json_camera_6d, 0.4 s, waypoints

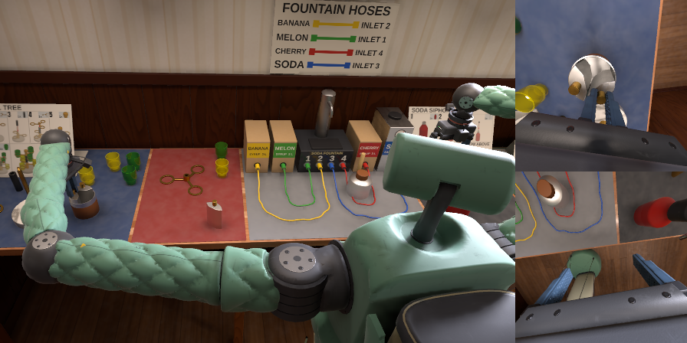R 626 -58 1243, -5 79 61, 98 -6 17, 110. L -661 71 1321, -5 79 61, -27 58 -77, 16. Base. Camera 1020, 5 -79 -61
{"right": {"position": [0.626, -0.058, 1.243], "rotation": [-0.173, -0.611, 0.773, 0.983, -0.064, 0.169], "gripper": 0.110}, "left": {"position": [-0.661, 0.071, 1.321], "rotation": [0.962, 0.204, -0.184, -0.270, 0.578, -0.770], "gripper": 0.016}, "base": [0.000, 0.000, 0.000]}

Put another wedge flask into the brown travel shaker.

{"right": {"position": [0.626, -0.058, 1.243], "rotation": [-0.173, -0.610, 0.773, 0.983, -0.064, 0.169], "gripper": 0.110}, "left": {"position": [-0.661, 0.072, 1.321], "rotation": [0.962, 0.201, -0.185, -0.269, 0.577, -0.771], "gripper": 0.034}, "base": [0.000, 0.000, 0.000]}
